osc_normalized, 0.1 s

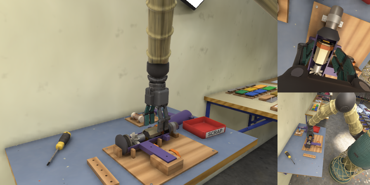R 589 -519 74, 0 -1 -100, -88 47 -1, 66. Base. Camera 344 240 411, 38 -89 -25, -92 -39 1

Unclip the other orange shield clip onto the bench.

[0.001, -0.001, -0.019, 0.000, 0.000, 0.000, -0.19, 0.000, 0.000, 0.000]
